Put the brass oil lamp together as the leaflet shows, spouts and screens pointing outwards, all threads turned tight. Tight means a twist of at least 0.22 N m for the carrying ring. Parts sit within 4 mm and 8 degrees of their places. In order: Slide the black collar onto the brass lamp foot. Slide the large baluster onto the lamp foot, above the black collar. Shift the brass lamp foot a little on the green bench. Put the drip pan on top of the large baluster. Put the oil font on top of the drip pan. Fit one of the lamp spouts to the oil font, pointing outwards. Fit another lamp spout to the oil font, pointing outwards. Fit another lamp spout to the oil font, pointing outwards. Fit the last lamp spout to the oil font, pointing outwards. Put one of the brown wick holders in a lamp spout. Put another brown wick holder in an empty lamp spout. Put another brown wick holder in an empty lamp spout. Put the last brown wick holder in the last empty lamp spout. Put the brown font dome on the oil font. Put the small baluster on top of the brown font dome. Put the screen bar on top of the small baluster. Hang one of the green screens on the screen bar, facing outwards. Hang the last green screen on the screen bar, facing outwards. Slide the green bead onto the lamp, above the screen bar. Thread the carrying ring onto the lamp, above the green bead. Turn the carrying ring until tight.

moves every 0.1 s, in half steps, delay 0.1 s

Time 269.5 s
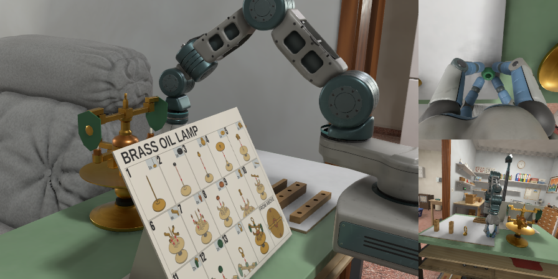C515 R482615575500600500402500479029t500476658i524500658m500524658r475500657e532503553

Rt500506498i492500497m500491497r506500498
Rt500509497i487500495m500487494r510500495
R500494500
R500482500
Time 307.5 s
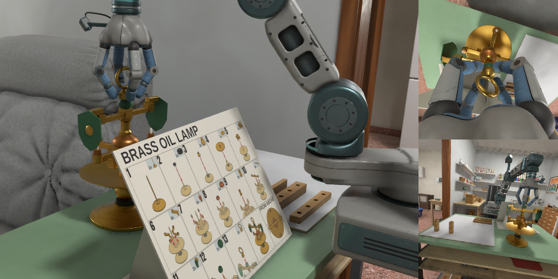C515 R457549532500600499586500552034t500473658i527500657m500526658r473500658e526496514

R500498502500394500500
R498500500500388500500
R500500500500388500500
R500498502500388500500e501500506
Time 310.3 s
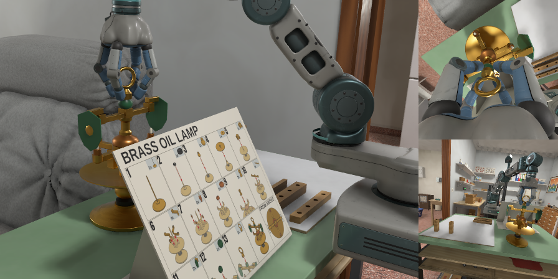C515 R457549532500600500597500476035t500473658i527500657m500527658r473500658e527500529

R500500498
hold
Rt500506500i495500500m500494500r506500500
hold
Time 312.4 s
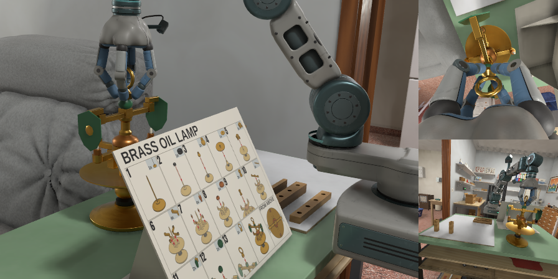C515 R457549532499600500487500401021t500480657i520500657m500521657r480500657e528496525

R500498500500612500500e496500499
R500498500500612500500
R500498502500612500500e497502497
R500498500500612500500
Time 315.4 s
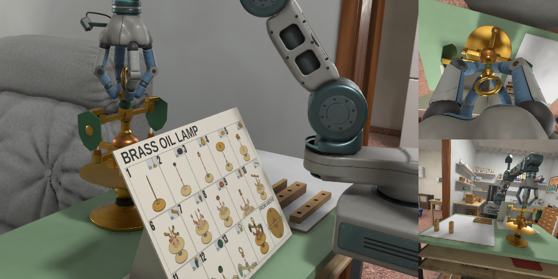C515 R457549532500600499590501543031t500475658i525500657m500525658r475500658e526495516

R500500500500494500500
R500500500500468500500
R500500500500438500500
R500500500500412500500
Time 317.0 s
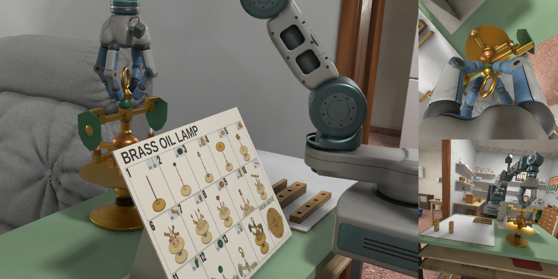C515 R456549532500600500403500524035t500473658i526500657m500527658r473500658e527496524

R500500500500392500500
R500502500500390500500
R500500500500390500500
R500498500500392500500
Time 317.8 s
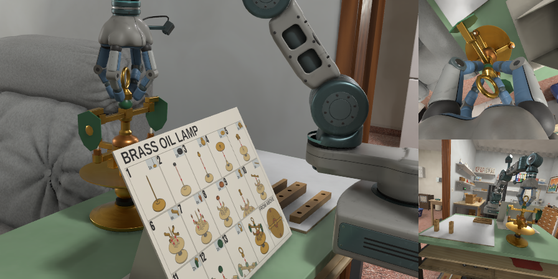C515 R457550532500600501483500402035t500473658i526500657m500527658r473500658e528496525

R500498500500390500500e499504504
R500500498500390500500
R500500502500392500500e499510512
R500498502500404500500
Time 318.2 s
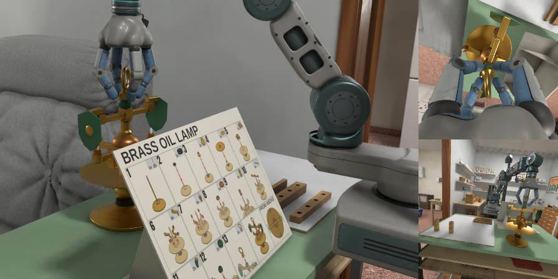C515 R457549532499600500560501420035t500473658i526500657m500527658r473500658e528497526

R500500500500422500500e497512512
R500500498500454500500
hold
hold
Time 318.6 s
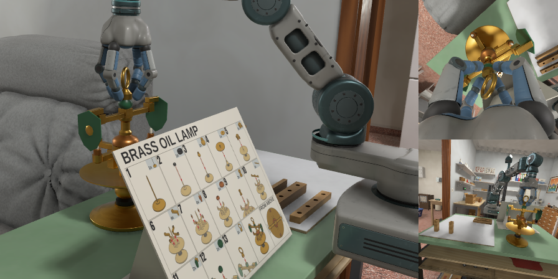C515 R457549532500600500594500465035t500473658i526500657m500527658r473500658e527499529

hold
Rt500505500i495500500m500494500r505500500
hold
Rt500505500i495500500m500494500r505500500
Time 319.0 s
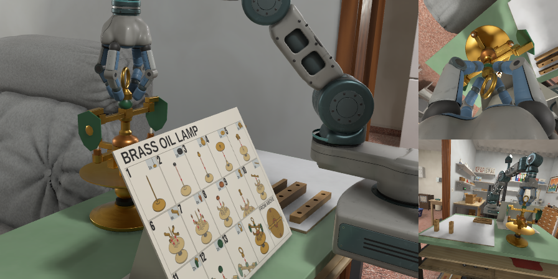C515 R457549532500600500594500465030t500476658i524500658m500525658r476500658e527499529

Rt500506500i495500500m500494500r505500500
Rt500501499i499500499m500498499r502500499
Rt500506497i491500496m500491496r509500496
Rt500511494i483500491m500483491r517500491
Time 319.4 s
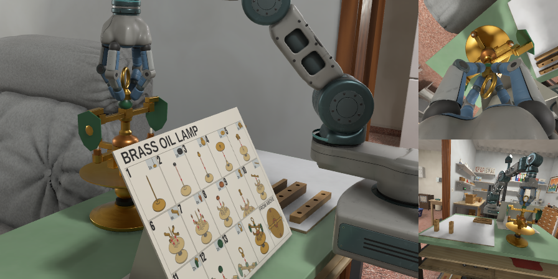C515 R457549532500600500594500465024t500478658i522500658m500522658r478500658e527499529

Rt500514493i479500489m500478488r521500489
R500498500500506500500
R500498500500532500500
R500498500500562500500
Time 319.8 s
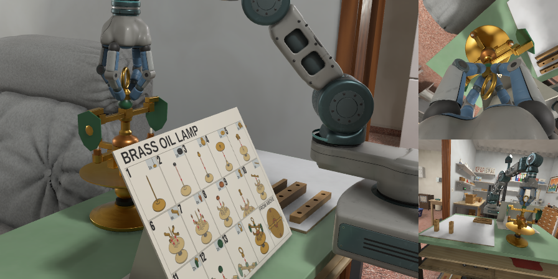C515 R457550532500600500592500460021t500480657i520500657m500520657r480500657e527499529

R500498500500588500500
R500498500500604500500
R500498500500612502500
R502498500500612500500e504490493
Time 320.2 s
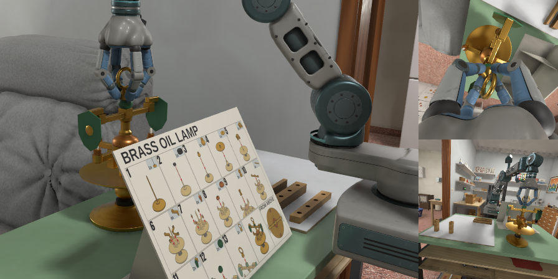C515 R457550532499600500537500407021t500480657i520500657m500520657r480500657e528497526

R500498500500612500500
R500498500500612500500e498498498
R500498500500612500500
R500498502500610498500e496502499
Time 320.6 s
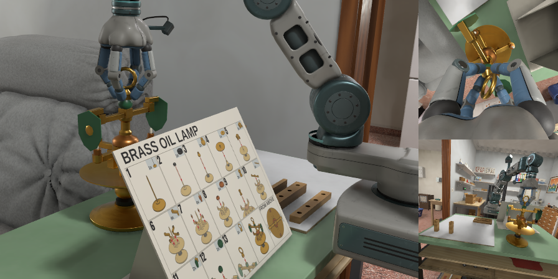C515 R457550532499600500465500406021t500480657i520500657m500520657r480500657e528496526

R500498500500612498500
R502498502500612500500e498500498
R502498500500612500500
R500498500500612500500e499500496
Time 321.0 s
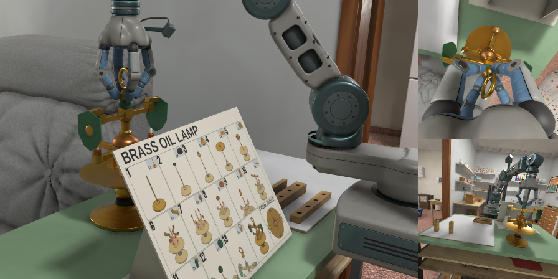C515 R457550532500600500407500462021t500480657i520500657m500520657r480500657e527496525

R500498500500612500500
R502498500500612500500
R500498500500612500500e498498491
R500498500500612500500
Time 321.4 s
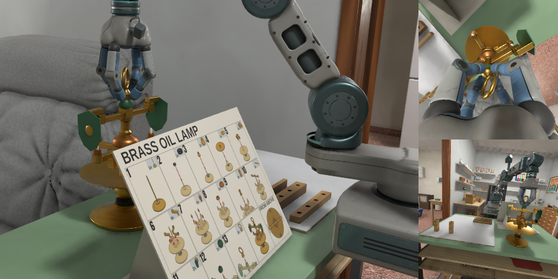C515 R457550532500600500410501544021t500480657i520500657m500520657r480500657e527496523

R502498500500612500500
R500498500500612498500e498500489
R500498500500610498500
R502498500500610500500
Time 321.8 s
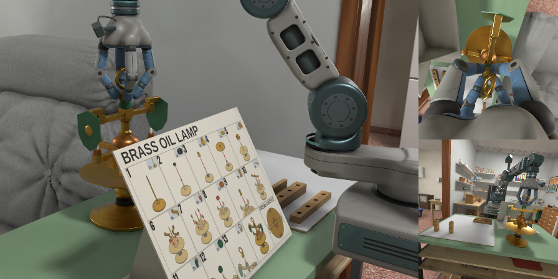C515 R457550532501600499472501596021t500480657i520500657m500520657r480500657e526496520

R502498500500612500500
R502500500502612500500
R502500500502612500500
R500498500500610500500
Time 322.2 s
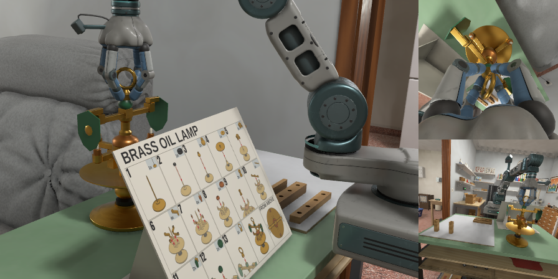C515 R457550532500600499561501579021t500480657i520500657m500520657r480500657e526496516

R500500500500600500500
R502500500500582500500
R502500500502548500500
hold
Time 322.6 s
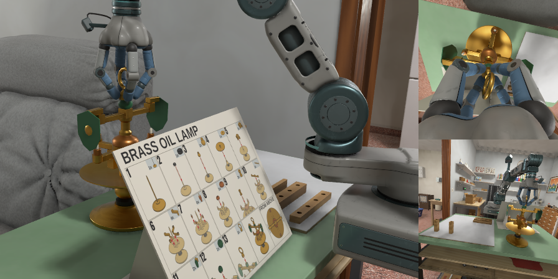C515 R457550532499600499594501535021t500480657i520500657m500520657r480500657e525496515

hold
R500500500500502498500
hold
hold
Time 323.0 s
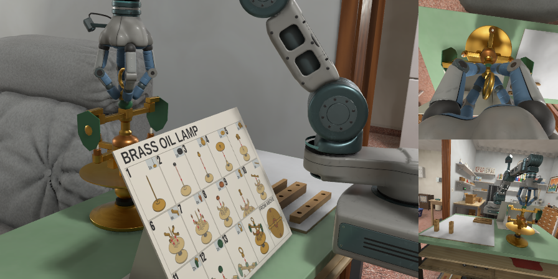C515 R457550532499600500594501533021t500480657i520500657m500520657r480500657e526495515

hold
Rt500496499i504500500m500503500r497500500
Rt500493500
Rt500491502m500504500r496500500
Rt500489503i504500500m500504500r496500500
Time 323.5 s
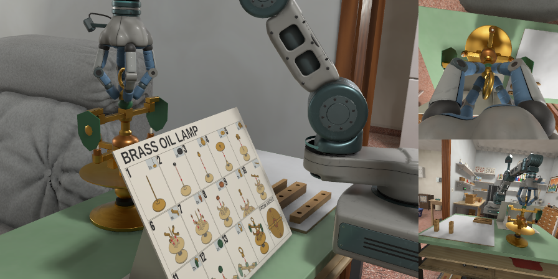C515 R457550532500600499595501533026t500476656i522500657m500522657r478500657e526495516

R500498500500500500500t500489502i505500500m500505500r496500500
Rt500490501i506500501m500506501r494500501
Rt500490501i508500502m500507502r493500502
Rt500490501i508500502m500508502r493500502
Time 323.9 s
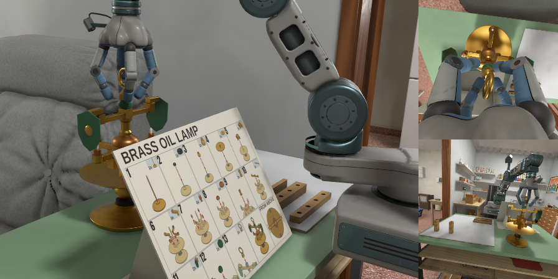C515 R457550532500600499595501532045t500463659i527500657m500527657r473500657e526495516

Rt500490500i508500501m500507501r493500501
Rt500490500i507500501m500506501r494500501
Rt500491500i507500501m500506501r494500501
Rt500490499i507500501m500506500r494500500
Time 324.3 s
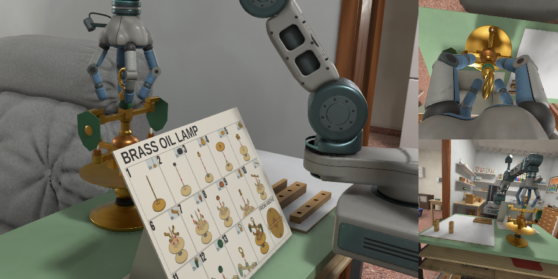C515 R457550532500600499595501532066t500450660i537500659m500535659r465500659e526495516

Rt500508498i507500498m500508498r492500498
Rt500499498i516500498m500518498r482500498
hold
hold
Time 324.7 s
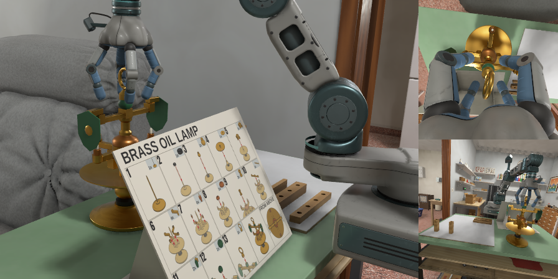C515 R457550532500600499595501532078t500449658i547500658m500546658r454500658e526495516

hold
hold
R500498500
R500488500
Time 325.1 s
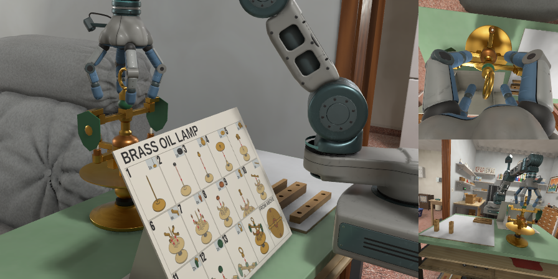C515 R457550532500600499595501532094t500443658i556500658m500556658r444500658e526495516

R502474500
R506454499
R511438496
R526426485
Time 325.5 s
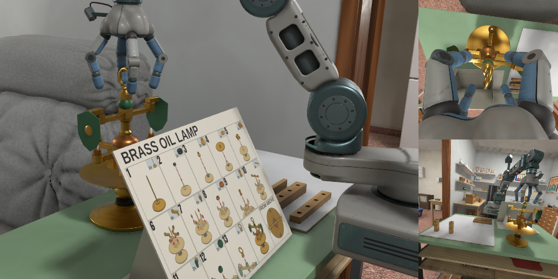C515 R458542532499600500595501532094t500443658i556500658m500557658r443500658e526495517

R544422477
R567436466
R584456457
R593472453
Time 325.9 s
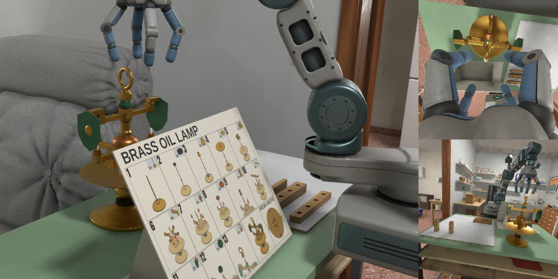C515 R469528526499600500595501532094t500443658i556500658m500557658r443500658e533491515

R593484453
R584492457
R572496465
R551498475
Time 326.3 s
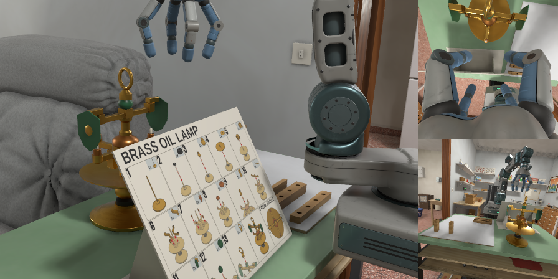C515 R488525517499600500595501532094t500443658i556500658m500557658r443500658e554484508

R532500485
R514500493
hold
R500500500
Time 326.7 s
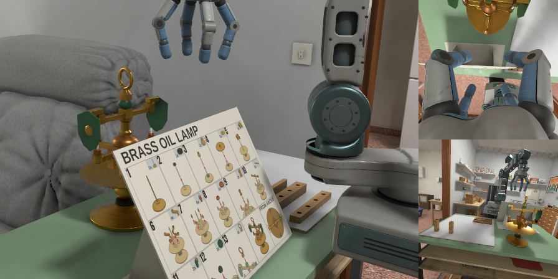C515 R494525514499600500595501532094t500443658i556500658m500557658r443500658e562483505

hold
hold
hold
hold
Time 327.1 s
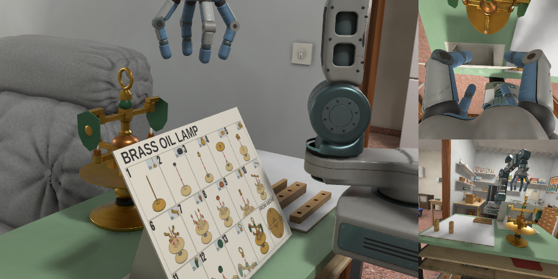C515 R494525514500600499595501532094t500443658i556500658m500557658r443500658e562483505

hold
hold
hold
hold
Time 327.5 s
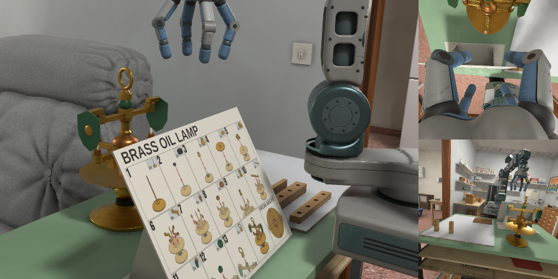C515 R494525514500600499595501532094t500443658i556500658m500557658r443500658e562483505

done
